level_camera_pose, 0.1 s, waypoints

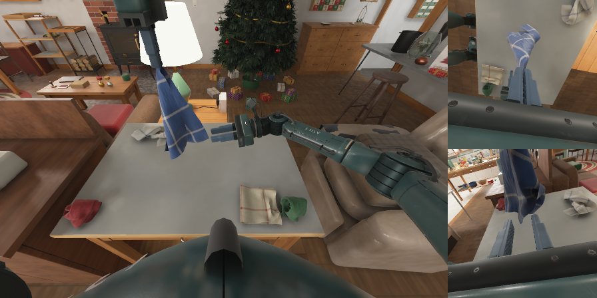R -31 356 421, -98 18 -5, -6 0 100, 30. L -160 128 421, 1 100 0, 2 0 100, 2. Base. Head 0 45. Camera 1320, 0 71 71, 100 0 0
R492589355402518495494500600030 L460532355501600500502500600002 B500500500 E500500

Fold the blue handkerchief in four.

R489590355402518494494500600029 L460532355501600500503500600003 B500501500 E500501
